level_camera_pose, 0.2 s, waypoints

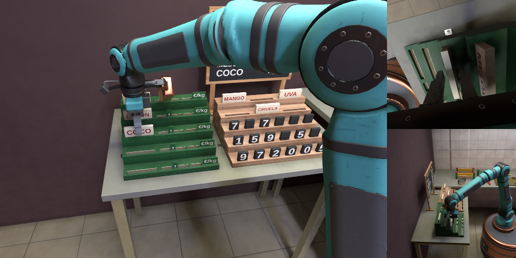R -170 453 663, 0 100 0, -18 0 98, 26. Camera 526, 1 57 82, 100 -2 0
R457613416500600500482500598026

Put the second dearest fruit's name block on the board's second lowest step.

R458607416
